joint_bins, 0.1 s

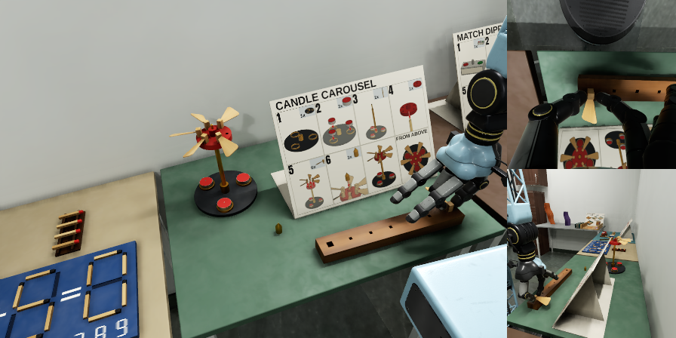R joints 22 36 8 141 -17 4 -92, 439 -82 60, 0 6 -100, -5 100 6, 14, tips 0 -20 175, 30 124 157, 0 17 178, -30 124 157. Torso joints 577. Camera -7 419 653, 76 -9 -64, -20 -97 -10

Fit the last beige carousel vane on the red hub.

128 128 128 128 128 128 128 10 128 129 128 128 128 128 128 127 128 128 128 128 128
